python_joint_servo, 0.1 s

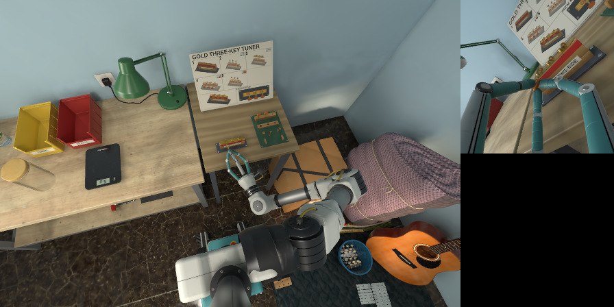R joints 39 56 -109 113 -73 -74 -61, 480 -131 56, 97 24 -2, 1 -14 -99, 6, tips 0 -10 200, 8 5 199, -8 5 199. Torso joints 429. Base. Camera 39 -24 1051, 40 -10 -91, -24 -97 0
arm.servo_j([0.675, 0.976, -1.898, 1.964, -1.274, -1.284, -1.068])
arm.gripper.move(0.006)
arm.move_thumb(0.000, -0.010, 0.200)
arm.move_index(0.008, 0.005, 0.199)
arm.move_middle(-0.008, 0.005, 0.199)
torso.move(0.429)
base.move(0.000, 0.000, 0.000)

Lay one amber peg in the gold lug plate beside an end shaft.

arm.servo_j([0.679, 0.974, -1.895, 1.957, -1.271, -1.275, -1.064])
arm.gripper.move(0.000)
arm.move_thumb(0.000, -0.004, 0.198)
arm.move_index(0.007, 0.001, 0.199)
arm.move_middle(-0.005, 0.000, 0.198)
